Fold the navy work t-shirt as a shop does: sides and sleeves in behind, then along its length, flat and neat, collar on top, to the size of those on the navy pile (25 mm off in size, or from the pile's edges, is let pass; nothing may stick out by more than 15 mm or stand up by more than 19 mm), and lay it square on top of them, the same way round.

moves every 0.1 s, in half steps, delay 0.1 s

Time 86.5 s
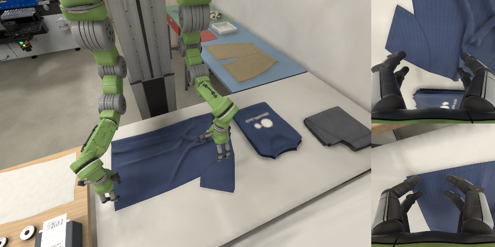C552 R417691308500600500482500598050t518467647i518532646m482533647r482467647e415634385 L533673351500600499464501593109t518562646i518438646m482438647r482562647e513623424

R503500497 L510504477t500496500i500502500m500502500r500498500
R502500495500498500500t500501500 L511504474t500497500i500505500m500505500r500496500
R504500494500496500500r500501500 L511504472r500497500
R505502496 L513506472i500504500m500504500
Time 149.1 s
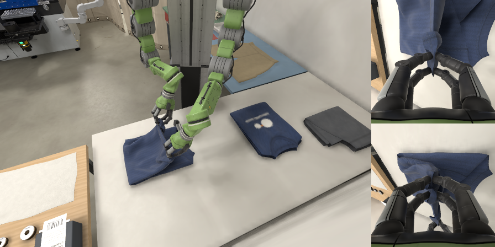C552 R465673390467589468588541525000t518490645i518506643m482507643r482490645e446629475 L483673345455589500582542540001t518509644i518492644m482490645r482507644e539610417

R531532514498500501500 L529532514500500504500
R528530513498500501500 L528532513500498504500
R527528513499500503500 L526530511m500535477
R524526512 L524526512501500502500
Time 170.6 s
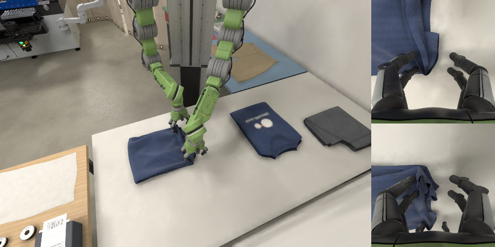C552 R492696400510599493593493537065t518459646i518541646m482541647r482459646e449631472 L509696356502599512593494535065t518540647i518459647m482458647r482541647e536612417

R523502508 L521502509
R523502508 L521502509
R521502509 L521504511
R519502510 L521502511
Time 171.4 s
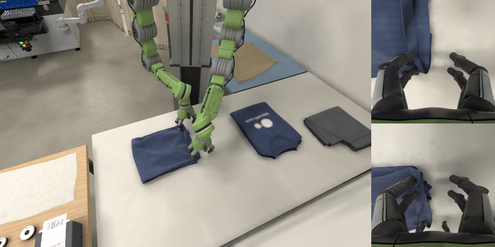C552 R501697403510599493593494537065t518459646i518541646m482541647r482459646e449631470 L517697359503599512593493535065t518540647i518459647m482458647r482541647e540614422

R521500509 L523500510
R521500509 L523500510
R521498509 L519500510m500502500
R514490508 L513492506m500502499
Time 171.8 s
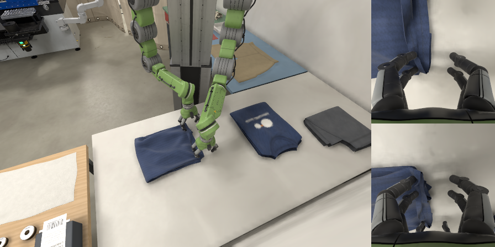C552 R506697405510599493593494537066t518459646i518541646m482541647r482459646e449632468 L522697361503599512593493535065t518540647i518459647m482459647r482541647e543615425

R507482506 L508482505
R503476503 L503474503
R503470503 L503468503
R503466503 L503468503e502498506
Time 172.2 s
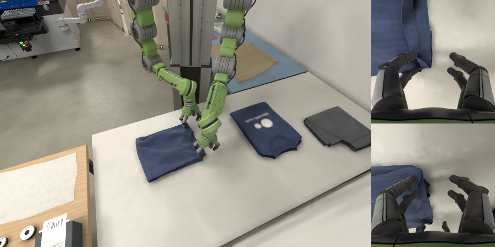C552 R507692405510599493593493537065t518459646i518541646m482541647r482459646e449631468 L524692362503599512593493535065t518540647i518459647m482460646r482541647e544614427

R503468503 L503468503m500500501e502502506
R505472502 L503472503m500499501e501498504
R503478503e503496497 L503476503e501492502
Re501502497 L501486502m500499500
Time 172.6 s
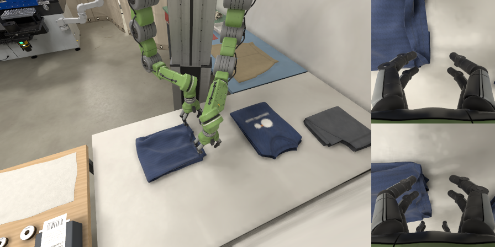C552 R508686406510599493593493537065t518459646i518541646m482541647r482459646e450630467 L525686362503599512593493535065t518540647i518459647m482459647r482541647e544614428

hold
R499498503
hold
B500499500
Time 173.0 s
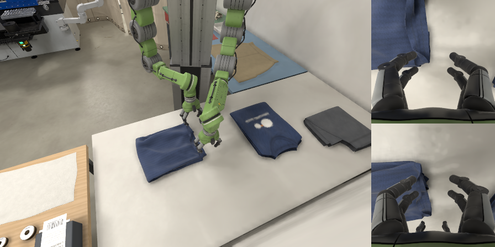C552 R508686406510599493593493537065t518459646i518541646m482541647r482459646e450631467 L525686362503599512593493535065t518540647i518459647m482459647r482541647e544614428

R501500502 B504492498
B510480493
B517466488
B522456485
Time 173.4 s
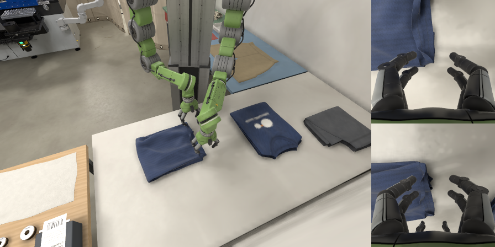C552 R503686404509599492593494536065t518459646i518541646m482541647r482459646e446631466 L519686360502599512594494534065t518540647i518459647m482459647r482541647e540614426

B525450484
B524450484
B521456485
B516468489
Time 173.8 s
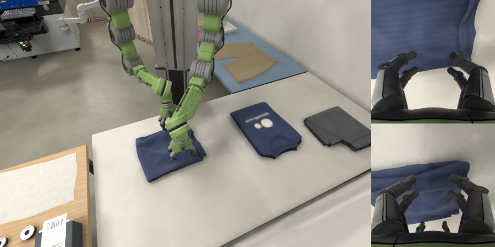C552 R472686394510599492595492531065t518459646i518541646m482541647r482459646e420631460 L486686349504599512595492529065t518540647i518459647m482459647r482541647e512614415

B509482494
hold
hold
hold
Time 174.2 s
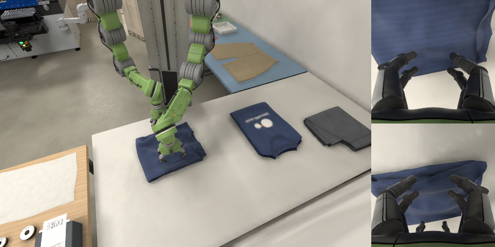C552 R469686394510599492595493530065t518459646i518541646m482541647r482459646e415631459 L482686349504599512596493528065t518540647i518459647m482459647r482541647e507614413

hold
hold
hold
hold
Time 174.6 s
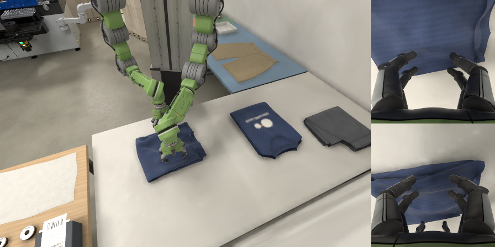C552 R468686393510599492595493530065t518459646i518541646m482541647r482459646e416631459 L482686348504599512596493528065t518540647i518459647m482459647r482541647e507614413

hold
hold
hold
R490498495 L492498495
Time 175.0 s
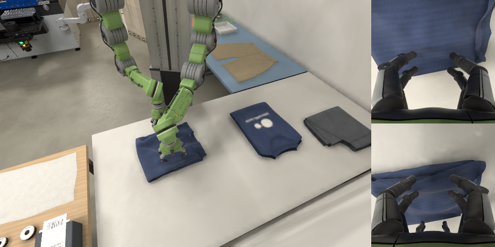C552 R468686393510599492595493530065t518459646i518541646m482541647r482459646e415631459 L482686349504599512596493528065t518540647i518459647m482459647r482541647e507614413

R475498486501500502500t500501500i500499500m500499500r500501500 L478496487498498501500t500499500i500501500m500501500r500499500
R465496481501498502500 L471496481
R462496480501498502500 L469496482498498501500
R462496480501498504500t500504500i500494500m500494500r500506500 L466496479496498501500t500496499i500506499m500506499r500494499
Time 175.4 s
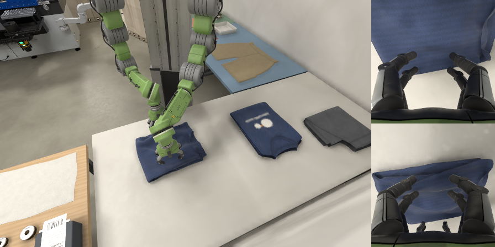C552 R462685390509599493595494531064t518460646i518540647m482540647r482459646e416631459 L477685345503599511595494529064t518540647i518460647m482460647r482540647e504612409

R460498479t500502500i500498500m500498500r500502500 L464496480494498502500t500499500i500502500m500502500r500498500
R457498478501498504500t500504500i500494500m500494500r500506500 L464498480t500496499i500505499m500505499r500495499
R455500479504498505500t500501500i500499500m500499500r500501500 L463498478496498501500t501500500i500499500m500500501r500501500
R456500476i500501500m500501500r500499500 L461500477494496502500t500499500
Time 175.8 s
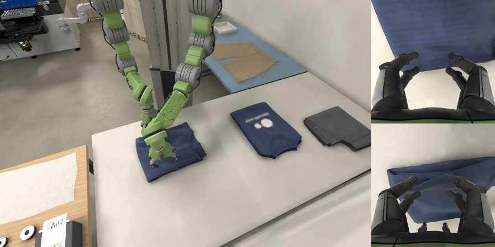C552 R453685385507600495595495532056t518463646i518535647m482536647r482464647e417631458 L469685340503600508595495531057t518537646i518464646m482464646r482536646e500611404

R456502476501498504500i500501500m500501500r500499500 L461500477i500500501m500500501r500501500
R457504478502498506500 L462502478494498500500
R460504481502498506500t500501500i500499500m500499500r500501500 L463504482494498500500i500501500
R463506482501498504500t500504499i500493499m500493499r500507499 L466506485494498502500t500496499i500506499m500506499r500494499
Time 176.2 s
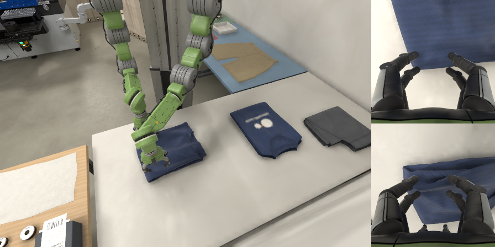C552 R445686380504600497594497533057t518463646i518537647m482537647r482463647e418631456 L462686336502600505594496533057t518537647i518463647m482463647r482537646e496609400

R466506485501498504500t500502500i500499500m500498500r500502500 L468506484494498502500t500498500i500502500m500502500r500498500
R472508487501498504500t500503500i500495500m500495500r500505500 L472506487496498501500t500496500i500505500m500506499r500495500
R474508489501498504500t500500501i500502501m500502501r500499501 L474506489496496501500t500500501i500501500m500501500r500500501
R475510490501498504500i500501500m500501500 L477508492i500499500m500499500
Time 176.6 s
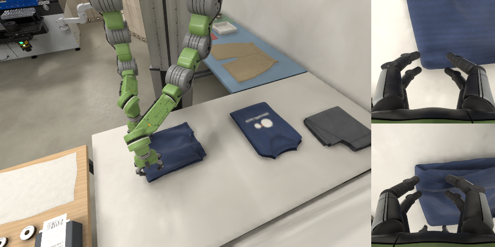C552 R437688377502600499594498535050t518466646i518533647m482532647r482467646e419631453 L454688332501600502594498535050t518533647i518468647m482468646r482533646e491607395

R480508493501498504500 L482508492496498501500t500501500i500498500m500498500
R484506493501498504500 L485506495
R488506496 L488504496496498501500
R493504498 L493502498
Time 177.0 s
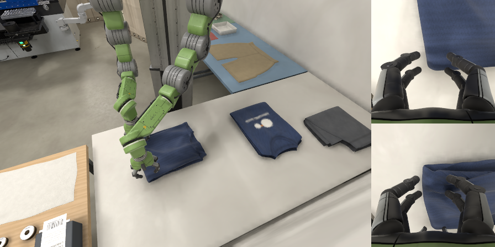C552 R434690375501600500593500536052t518466647i518534646m482534647r482466647e420631451 L451690330501600501593499536052t518534647i518466646m482466646r482534647e489606394

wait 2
R501498502
hold
R500500500 L503500501
R500502500500498500500 L505502502
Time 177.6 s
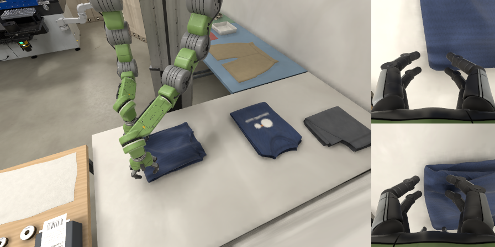C552 R433690375500600500593500536053t518466647i518534646m482534647r482466647e420631451 L450690330500600500593500536052t518534647i518466646m482466646r482534647e489606393

R499504498 L505504502500498500500
R501506497501498502500 L507506502
R501508497501496502500 L507508502500498500500
R501508497 L507508502501496502500
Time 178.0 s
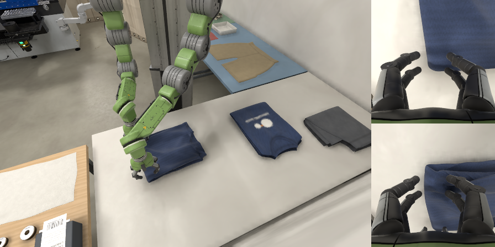C552 R433691374500600500593500537053t518466647i518534646m482534647r482466647e420631450 L451691330500600500593500537052t518534647i518466646m482466646r482534647e489606393

R500510500500498500500 L507510502
R500512500500496500500 L505512502498496501500
R500514500 L505514502
R500514500498498501500 L503514503500498500500
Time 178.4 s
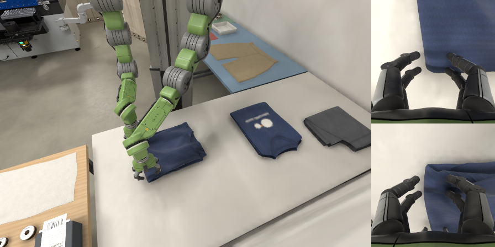C552 R433693374500600501592500540053t518466647i518534646m482534647r482466647e420631450 L452694330500600500592500540052t518534647i518466646m482466646r482534647e490607393

R500514500498498501500 L503512501500498500500
R501512502500496500500 L503512501500496500500
R501512502 L503512501
R501510502500498500500 L501508502
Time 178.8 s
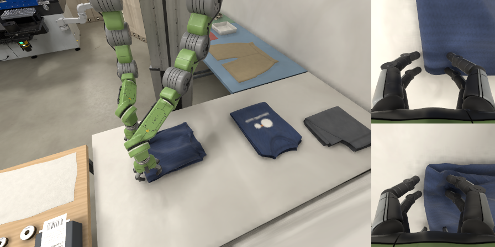C552 R432697373499600500591500542053t518466647i518534646m482534646r482466647e420631449 L453697330500600500591500542052t518534647i518466646m482466646r482534647e489607392

L501506504
hold
hold
hold
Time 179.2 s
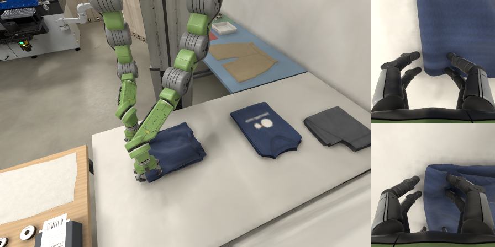C552 R432698373500600500591500542052t518466647i518534646m482534646r482466647e420631449 L453698330500600500591500542052t518534647i518466646m482466646r482534647e489607392

Ri500500501
R501502502 L501500502
L501502502
R501502502i500499500 L501502502
R501502502 L501502502
L501502502
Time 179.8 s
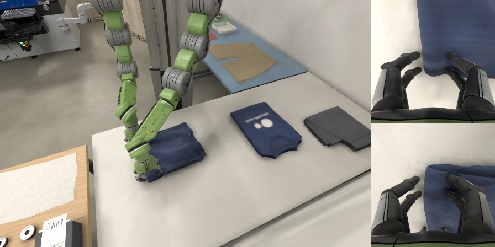C552 R432698373500600500591500542052t518466647i518534647m482534646r482466647e420631449 L453698330500600500591500542052t518534647i518466646m482466646r482534647e489607392

R501502502m500501501 L501502502
R501504502 L501502502
L501504502
hold
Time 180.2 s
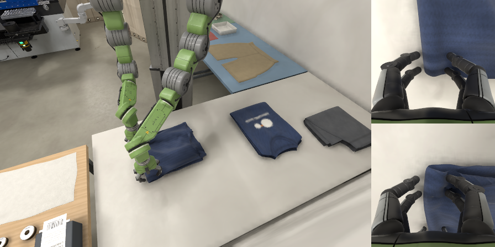C552 R433698373500600500591500542052t518466647i518534647m482534647r482466647e420631449 L453699330500600500591500542052t518534647i518466646m482466646r482534647e489607391

hold
hold
R501504502m500502501
Ri500500499m500502500
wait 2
Ri500501500 Lt500499500
R499504503500500500500 L501504502500500500500r500501500
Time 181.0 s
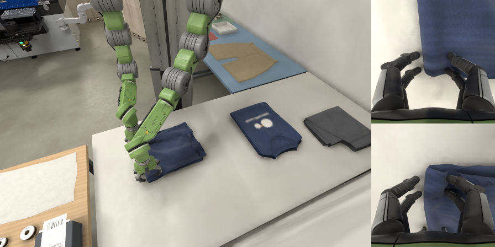C552 R433699373500600500591500542052t518466647i518534646m482534646r482466647e420631449 L453699330500600500591500542052t518534647i518466646m482466646r482534646e489607391

R499504503502500495500 L501506502501498497500
R499506503503500492500 L501506502504498494500
R498508501505498492500i500500501 L501506502505500492500
R498506501505500492500 L501506502505500492500
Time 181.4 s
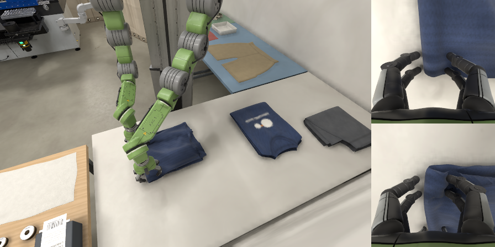C552 R432699373505600502590494543053t518466647i518534646m482534646r482466647e420631448 L453700330505600502590495542052t518534647i518466646m482466646r482534646e486604388

R499504503503500492500 L501506502503498492500
R501504504502500495500 L501506502r500501501
L501504504502500499500
hold
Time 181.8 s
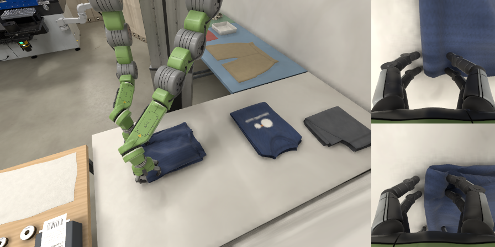C552 R432700373510599504590490542052t518466647i518534647m482534646r482466647e420631447 L453700330509599504590490543052t518534647i518466646m482466646r482534646e483601385

R501504502t500501500i500499500m500501501r500501500 Li500501500
Rt500502499i500497499m500498500r500503499 L503506503t500497500i500504500m500504500r500497500
Rt500507499i500491499m500491499r500510498 Lt500491498i500512498m500512498r500488498
R501504504t500503500i500497500m500497500r500504500 Lt500486497i500519496m500520496r500481496
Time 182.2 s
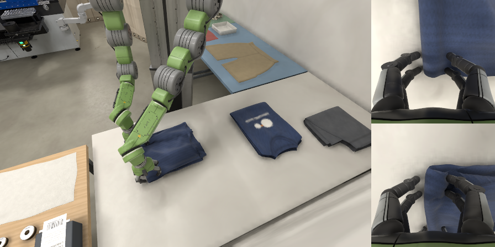C552 R432700373510599504590489542048t518468646i518532646m482533646r482469646e420631447 L453700330509599505590490543046t518532646i518470646m482470646r482532646e483601384

R501506502t500506499i500491499m500491499r500508499 Lt500487497i500517496r500482497
Rt500500501i500499500m500499500r500500501 Lt500490498
Ri500500501m500501501 L498506501t500495500i500503500m500503500r500494500
Rt500500501i500500501m500500501r500500501 Lt500499501i500499501m500500501r500498501
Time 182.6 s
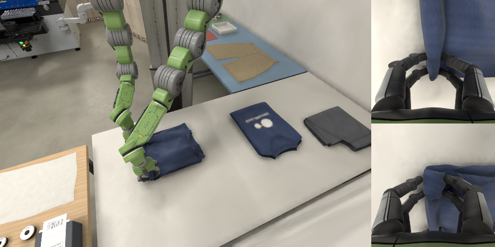C552 R433700373510599504590489542042t518471647i518529646m482529646r482473646e420631447 L453700330509599505590490543019t518520644i518484643m482484643r482519643e483600384

Rt500505499i500493499m500494500r500507499 Lt500503502i500494502m500495502r500503502
Rt500509498i500487497m500488498r500513497 Lt500507502i500490503m500490503r500507503
Ri500488498r500511497 L501506504t500507501i500490502m500490502r500508502
R501506502t500504499i500493499m500493499r500506499 Lt500507502m500492502r500509503
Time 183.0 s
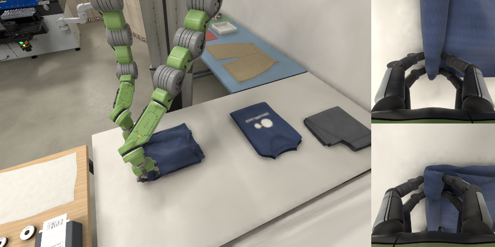C552 R432700373510599504590489542030t518477646i518523645m482525645r482481645e420631447 L452700329509600504590490543029t518523646i518477646m482478646r482522645e482600384

Rt500501500m500496500r500501500 Lt500506501m500496500r500509502
Ri500500501m500498501r500500501 Lt500506501r500509502
Rt500499501m500499501r500499501 Lt500503501m500501500r500506502
Ri500501501r500498501 Lt500498500i500503500m500504499r500499501
